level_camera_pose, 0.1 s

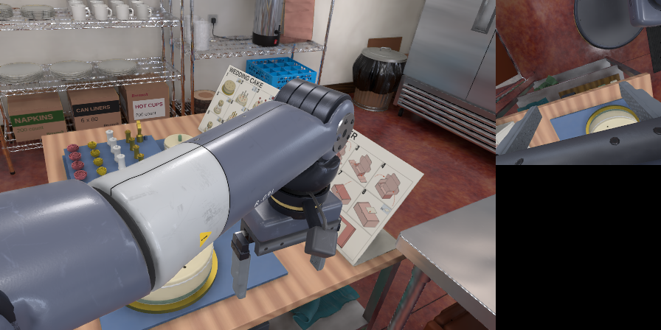R 76 377 335, 0 100 0, -89 0 -45, 110. Base. Camera 1502, 5 53 84, 100 -9 0
R519594334500600500411500455110 B500500500

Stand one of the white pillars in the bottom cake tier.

B517554462
